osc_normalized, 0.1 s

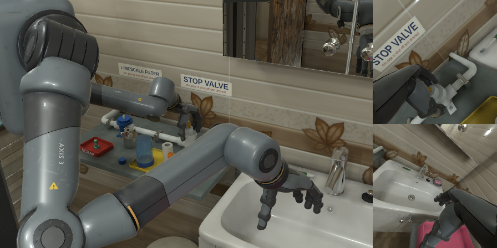R 389 -425 216, 1 1 -100, 100 0 1, 96, tips 17 -13 122, 29 106 123, 6 107 125, -18 107 121. L 567 183 69, 1 0 -100, -95 -33 -1, 54, tips 17 -12 124, 27 -82 125, 6 -82 125, -13 -40 67. Base. Camera -158 -917 819, 48 74 -48, 82 -57 -5

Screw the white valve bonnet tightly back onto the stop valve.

[0.000, 0.000, 0.000, 0.000, 0.000, 0.000, -1.00, 0.000, 0.000, 0.000, 0.000, 0.000, 0.000, 0.000, 0.000, 0.000, 0.000, 0.000, 0.000, -0.002, 0.002, 0.003, 0.000, -0.004, 0.320, -0.12, 0.000, 0.000, 0.000, 0.000, 0.000, 0.000, 0.000, 0.000, 0.000, 0.000, 0.000, 0.000, 0.000, 0.000, 0.000]
